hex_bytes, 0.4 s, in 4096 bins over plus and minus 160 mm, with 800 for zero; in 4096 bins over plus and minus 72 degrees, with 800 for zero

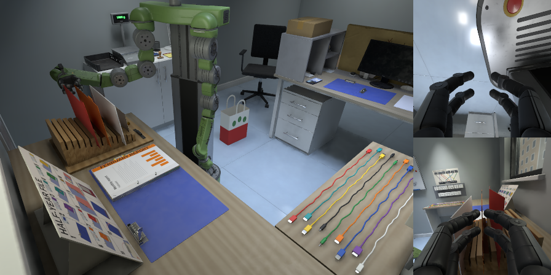R -636 485 1163, 64 0 -76, -76 7 -64, 6, tips 18 -11 147, 18 11 146, -18 11 146, -18 -11 147. L 33 1171 1345, 26 94 24, -71 2 70, 29, tips 18 23 146, 18 -22 147, -18 -22 147, -18 22 147. Base. Camera 1576, 1 55 84, 100 -1 0

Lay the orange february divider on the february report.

7EC7F68AE800800800F45800800800800800800800800800800800800800800800800800800C45800800800800800800800800800800800800800800800
